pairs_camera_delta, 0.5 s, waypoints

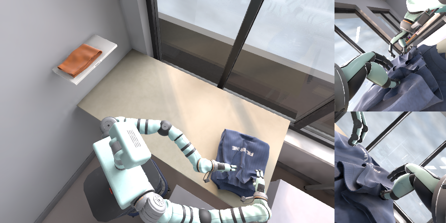R 511 370 971, 23 -16 96, 24 -95 -21, 39, tips 13 14 104, 18 65 105, 3 66 105. L 370 344 987, 61 36 70, -79 28 54, 38, tips 13 -15 105, 18 -65 105, 3 -66 105. Base. Camera 1151, -3 -46 -89

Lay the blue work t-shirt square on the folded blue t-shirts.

R: position x=-1 y=+4 z=+1 rotation rx=+0.1 ry=+0.0 rz=+0.0 grip=-8 thumb thumb_x=+0 thumb_y=+6 thumb_z=+0 index index_x=+0 index_y=-6 index_z=+0 middle middle_x=+0 middle_y=-4 middle_z=+0 | L: position x=-3 y=+1 z=+3 rotation rx=-0.1 ry=-0.1 rz=+0.1 grip=-11 thumb thumb_x=+0 thumb_y=-8 thumb_z=+0 index index_x=+0 index_y=+6 index_z=+0 middle middle_x=+0 middle_y=+5 middle_z=+0 | base forward=+0 left=+0 turn_left=+0.0
